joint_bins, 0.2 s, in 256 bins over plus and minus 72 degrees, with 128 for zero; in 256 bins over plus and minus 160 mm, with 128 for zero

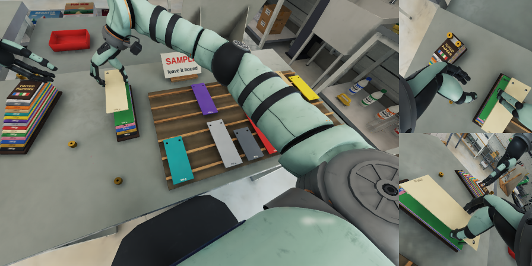R joints 94 26 -57 53 -102 85 113, 617 28 86, -4 0 -100, 10 100 0, 53, tips 15 6 105, 18 71 106, 3 72 106. L joints 130 51 -128 69 -57 77 -112, 622 161 148, -18 -70 -69, -33 -62 72, 30, tips 13 -18 104, 20 -60 106, 5 -61 105. Torso joints 177. Base. Head -26 49. Camera 172 -33 426, 42 -29 -86, -42 -90 9

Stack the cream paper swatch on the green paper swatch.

127 128 128 128 128 127 128 121 128 128 128 128 128 128 128 128 128 128 128 128 128 128 128 128 95 128 128 128 128 128 128 128 128 128 128 128 128 128 128 128
